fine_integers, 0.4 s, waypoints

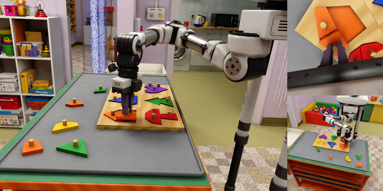R 626 24 61, 0 0 -100, -54 -84 0, 13. Base. Camera 590 780 388, -2 -94 -34, -100 1 4
62627,2413,6095,30125,-8796,8,1266,0,0,0

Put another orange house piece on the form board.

62632,2410,5197,30126,-8801,6,0,7,-15,0
